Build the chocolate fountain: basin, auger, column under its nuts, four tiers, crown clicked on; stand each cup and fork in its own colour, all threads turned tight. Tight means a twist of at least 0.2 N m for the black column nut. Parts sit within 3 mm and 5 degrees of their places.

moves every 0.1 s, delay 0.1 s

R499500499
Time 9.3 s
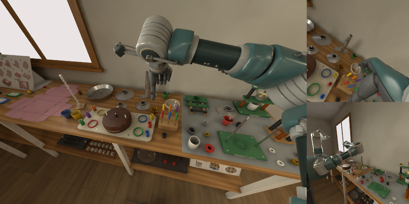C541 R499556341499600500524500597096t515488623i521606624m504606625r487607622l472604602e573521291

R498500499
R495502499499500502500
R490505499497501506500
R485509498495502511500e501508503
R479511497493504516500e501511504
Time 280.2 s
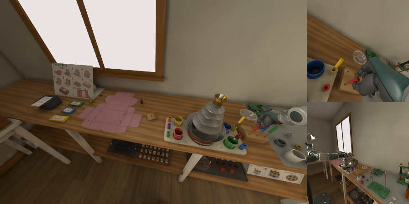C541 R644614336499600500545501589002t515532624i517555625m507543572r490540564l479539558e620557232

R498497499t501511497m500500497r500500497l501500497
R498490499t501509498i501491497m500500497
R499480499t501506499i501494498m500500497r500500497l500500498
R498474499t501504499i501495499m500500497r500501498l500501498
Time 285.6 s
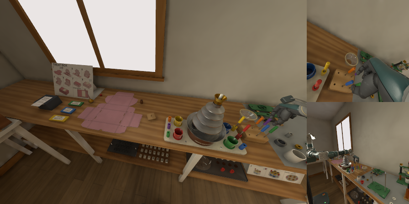C541 R652600334498600500545501589019t515523624i515570626m506543574r490540566l479539560e621554231

hold
hold
hold
R499507499t500505500i500493500
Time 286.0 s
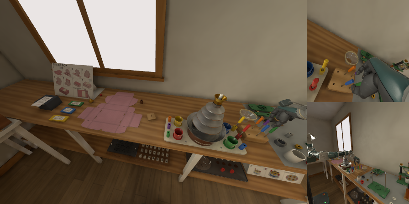C541 R653604334499600500545500589019t515523624i515570626m506543574r490540566l479539560e621554231

R500516499
R500520499t500505500i501492500
R499518499t500505500i501492500
R498514499t500504500i501493500
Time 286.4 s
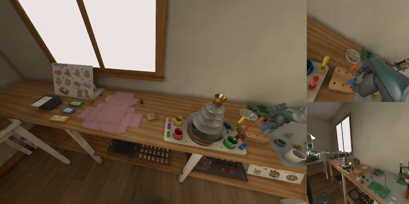C541 R654610334499600500545501589010t515528624i515563626m506543574r490540566l479539560e620556232

R498508499t500504500i501493500
R498503499t500505500i501493499
Rt500501500
Rt500505499i500494498l500500499
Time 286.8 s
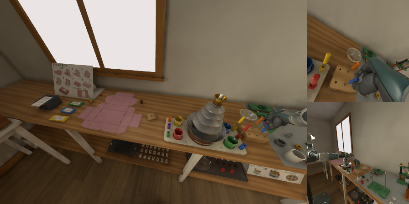C541 R654613334499600500545500589003t515532625i516556626m506543574r490540566l479539560e620557232

Rt501510497i502490496m500500497r500500497l500500497
Rt501513495i502488495
Rt501513496m500500497r500500497l501500497
Rm500500497r500500497l501501498
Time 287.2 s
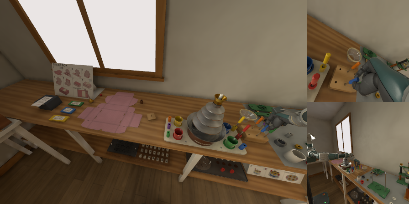C541 R654614334499600500545501589002t515532624i516555626m506543572r490540563l479539557e620557232

Rt501511497m500500497l501501498
Rm500500497r500500497l500500498
hold
Rm500500497r500501497l500500498
R499498499
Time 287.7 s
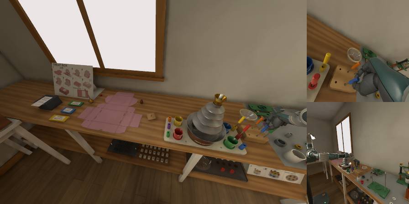C541 R654614334499600500545500589002t515532624i516555626m506544568r490540560l479540554e620557232

Ri502489496m500500497r500501498l500501498
hold
Rm500501498r500501498l500501498
hold
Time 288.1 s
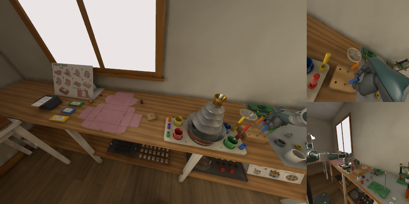C541 R654613334499600500545500589002t515532624i516555626m506544565r490541557l478541552e620557232

R498494499
R498484499
R498474499
R497469498
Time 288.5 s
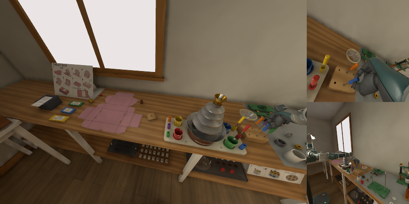C541 R654610333499600500545500589003t515532624i516555626m506545564r490542556l478541551e620556231

R488471494
R472477485
R459483478
R453487474
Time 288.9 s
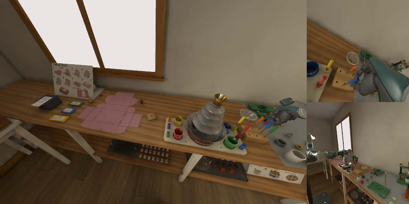C541 R647599330499600500545500589003t515532624i516555626m506545564r490542556l478541551e621554227

R452489475t502512496m500500499r500501500
R452491476499499500500
R460496480
R473505486
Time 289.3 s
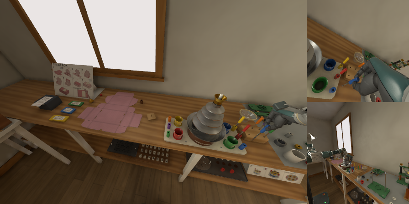C541 R628595320500600500545500589002t515532624i516555626m506545563r490543556l478541551e621553216

R486510492
R494509496
R498504499
R498503500
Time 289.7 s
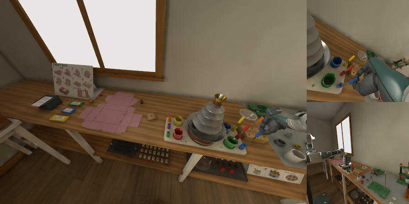C541 R623598317500600499545501589002t515532624i516555626m506545563r490543556l478541551e621553212

hold
R498501499
hold
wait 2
R500502500502500499500
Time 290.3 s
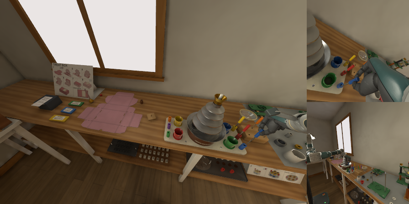C541 R623599317499600499545501589002t515532624i516555626m506545563r490543556l478541551e621553212

R500506501503500499500
R499510500503500499500
R499512500
R499515499
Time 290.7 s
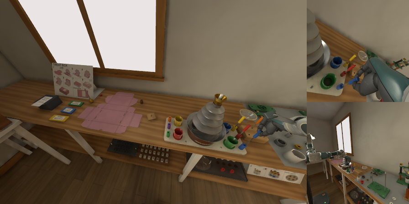C541 R623602318501600503545497589002t515532624i516555626m506545563r490543556l478541551e621553211

R499518500
R498521499
R498520499
R499513499
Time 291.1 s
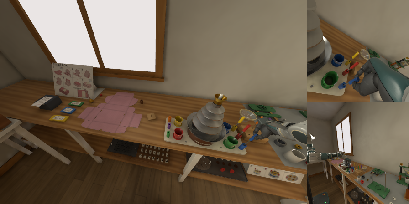C541 R624611318501600503545497589002t515532624i516555626m506545563r490543556l478541551e621554212

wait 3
Rt501506499i501494498
Rt500499500i500499500
Ri500501500
Rt500499500i500502500
Rt500498500i500502500
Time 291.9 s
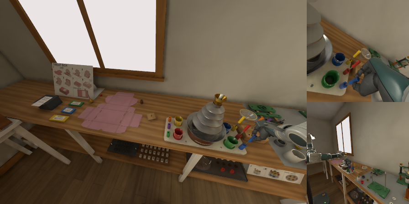C541 R624612318501600503545497589005t515531624i516556626m506545563r490543556l478541551e621554212

Rt500497500i499503500
Rt500492500i499511500m500499504r500500503l500499503
Rt500492500i499513499r500499504
Rt500495500m500499508r500498507l501498506
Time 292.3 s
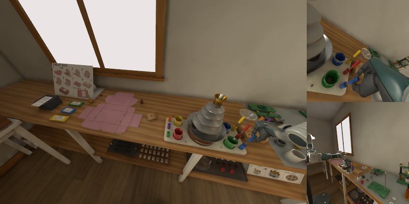C541 R624613318501600503545497589010t515527624i516561626m506544564r490543557l478541551e621554212

Rt500499500l500499504
Rt500501500i500501500m500500506r499500503l500500502
Rm500500502r500500502l500500502
R498493500m500500502r500500502
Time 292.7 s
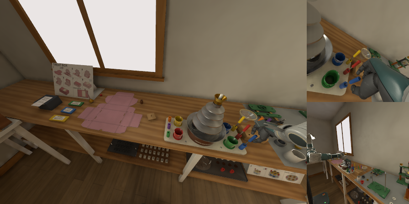C541 R624613318501600503545497589019t515523624i515571625m507543572r490541563l478540557e621554212

R498483500
R505476505r500500502l501500501
R517474514l501500501
R529479525499500500500
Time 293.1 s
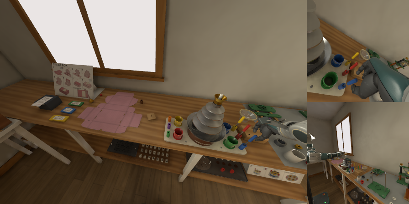C541 R624607319501600503545497589019t515523624i515571625m507543573r490541565l478539558e621554212

R537486532499501501500m500500501l500500501
R540491535499501501500
R540493536499500500500
R540494536
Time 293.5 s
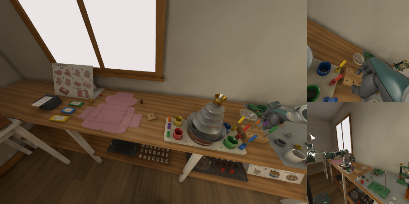C541 R638601331499600501545499589019t515523624i515571625m507543574r490541566l479539560e621555225

R539495536499500500500e492492551
R532501529
R520509517
R508515506
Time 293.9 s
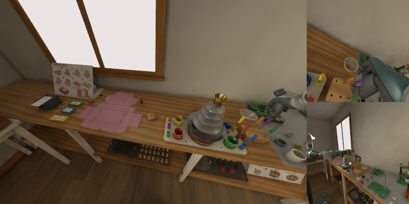C541 R654599345498600500545501589018t515523624i515571625m507543574r490541566l479539560e618553244

R503509500
hold
hold
hold
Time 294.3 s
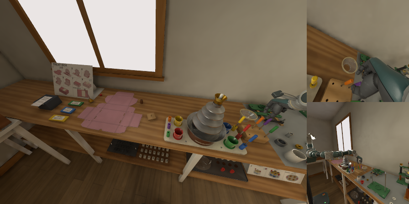C541 R657603347499600500545501589018t515523624i515571625m507543574r490541566l479539560e617554247

hold
R498508499t500502500i500499500
R497516499t500504500i500497500
R498520499t500504500
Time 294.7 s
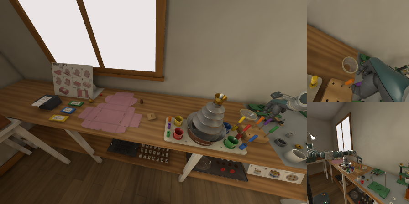C541 R657605347499600500545501589017t515524624i515570625m507543574r490541566l479539560e617555247

R498518500t500504500i500497500
R498514499t500503500i500497500
R498508499t500503500i500497500
R498503499t500503500i500496500
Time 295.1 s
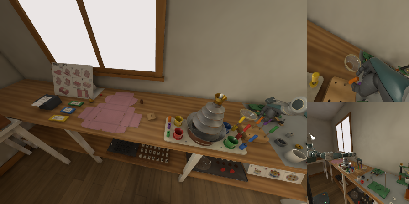C541 R656613347499600500545501589011t515529624i516567625m507543574r490541566l479539560e617558247

Rt500503500
Rt500503500i500496500
Rt500503500i500496500
Rt500503500i500496500
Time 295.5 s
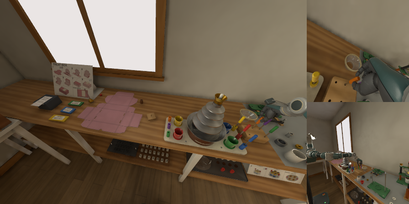C541 R656613347499600500545501589005t515532624i516562625m507543574r490541566l479539560e617558247

Rt499503500i500496500
Rt499504500i500496500
Rt500501499i500498499
Rt501506498i501494498m500500498r500500498l500500499
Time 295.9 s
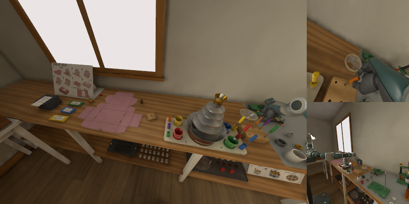C541 R656613347499600500545501589002t515534625i516559626m507543574r490541566l479539560e617558247

Rt502510496i502490496m500500497r500500497l501500497
R499497499m500500497
R499488499t501510497m500500497r500500497l501501497
R498478499m500500497r500500497
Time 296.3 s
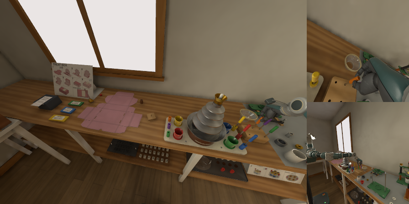C541 R656613347499600500545501589001t515535624i516558625m507543572r490541563l479539557e617558247

R496470499m500500497r500500497l500500498
R493466501m500500497r500500497l500500498
R482464506
R468464512t501510497m500500497r500501497l500501498e499486506
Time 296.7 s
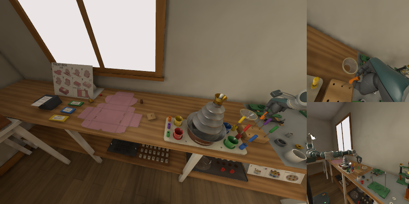C541 R655601348499600500545500589001t515535624i516558625m507544568r490541560l479540554e617555247

R459465515e497485510
R456466516m500500497r500501498l500501498
R453470515
R451473514m500501498r499501498l500501498
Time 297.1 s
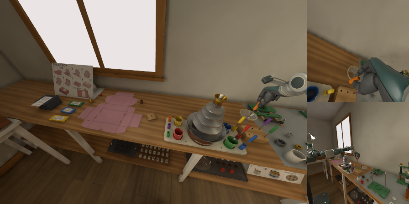C541 R639587354499600500545500589001t515535624i516558625m507544565r490542557l478541552e616550249

R449478513
R447482511e494491513
R445486510e493491514
R444490510e491492518
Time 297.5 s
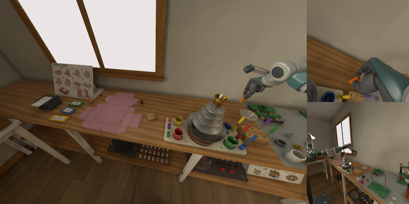C541 R618579359499600500545500589001t515535624i516558625m507545563r490542556l478542551e614547254

R443494510
R443496510
R443498508
R443501508
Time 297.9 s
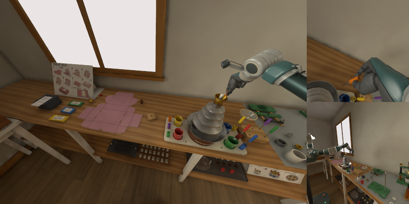C541 R595577364499600500545500589001t515535624i516558625m507545563r490542556l478542551e610543262

R443503507e484496524
R444506506e484496522
R444509503e482499524
R444513501e481503524
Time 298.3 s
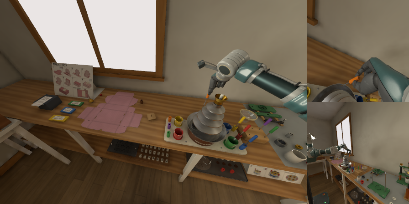C541 R570579367500600500545500589001t515535624i516558625m507545563r490542556l478542551e603542273

R445515501e480502523
R445516500
R446517500
R446518500t502510497r500501500
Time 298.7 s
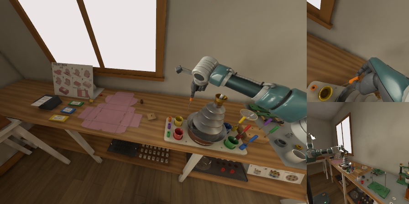C541 R551585367500600500545500589001t515535624i516558625m507545563r490542556l478542551e596542281

R447518500
R450518500e470505523
R463520499
R478519499
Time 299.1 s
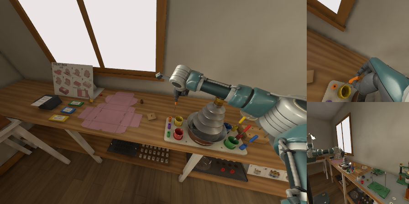C541 R530593367500600500545500589001t516535624i516558625m507545563r490543556l478542551e585545290

R491514499
R497507500
R498504499
R498503499
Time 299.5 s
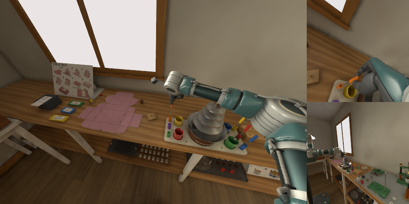C541 R527598367500600500545500589001t516535624i516558625m507545563r490543556l478542551e581548293

hold
hold
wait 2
R499503498502500498500
R498506497503500496500
